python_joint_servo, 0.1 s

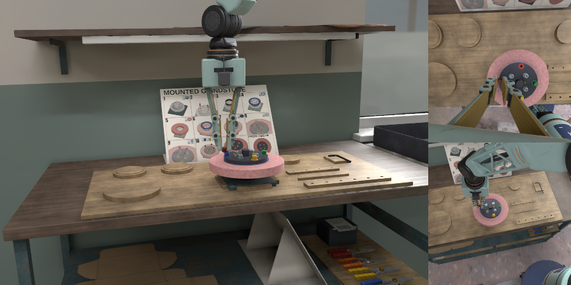R joints -39 31 107 0 42 49, 595 454 135, 0 0 -100, -19 -98 -1, 13. Torso joints 25. Base. Camera -510 732 381, 95 -21 -21, -23 -97 -3
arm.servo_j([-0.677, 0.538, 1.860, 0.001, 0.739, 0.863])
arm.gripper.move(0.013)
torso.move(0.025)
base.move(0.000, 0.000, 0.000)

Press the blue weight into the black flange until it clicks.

arm.servo_j([-0.675, 0.555, 1.871, 0.007, 0.717, 0.858])
arm.gripper.move(0.000)
